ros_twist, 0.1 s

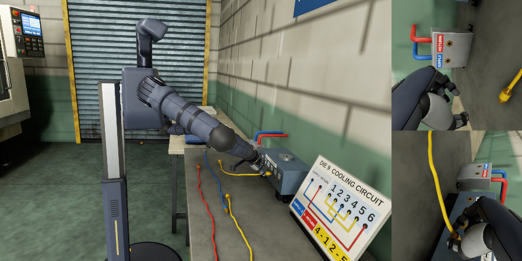R 615 -187 940, 67 -13 -73, 20 98 0, 7, tips 15 32 125, 16 63 126, 6 43 71, -10 40 63, -21 39 57. L 528 169 967, 22 67 -71, -95 30 -1, 20, tips 15 -23 124, 15 -71 126, 6 -44 74, -10 -40 66, -22 -39 60. Base. Camera -15 -1165 1459, 26 93 -27, 97 -26 3

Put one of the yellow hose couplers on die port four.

right_twist: {linear: {x: 0.000, y: 0.000, z: 0.000}, angular: {x: 0.00, y: 0.00, z: 0.00}}
right_gripper: {position: 0.003}
right_thumb: {thumb_x: 0.004, thumb_y: 0.019, thumb_z: -0.012}
right_index: {index_x: 0.005, index_y: -0.050, index_z: -0.004}
right_middle: {middle_x: 0.000, middle_y: 0.000, middle_z: 0.000}
right_ring: {ring_x: 0.000, ring_y: 0.000, ring_z: 0.000}
right_little: {little_x: 0.000, little_y: 0.000, little_z: 0.000}
left_twist: {linear: {x: -0.016, y: -0.023, z: -0.082}, angular: {x: 0.00, y: 0.09, z: 0.02}}
left_gripper: {position: 0.019}
left_thumb: {thumb_x: 0.000, thumb_y: 0.000, thumb_z: 0.000}
left_index: {index_x: 0.000, index_y: 0.000, index_z: 0.000}
left_middle: {middle_x: 0.000, middle_y: 0.000, middle_z: 0.000}
left_ring: {ring_x: 0.000, ring_y: 0.000, ring_z: 0.000}
left_little: {little_x: 0.000, little_y: 0.000, little_z: 0.000}
cmd_vel: {linear: {x: 0.000, y: 0.000}, angular: {z: 0.00}}
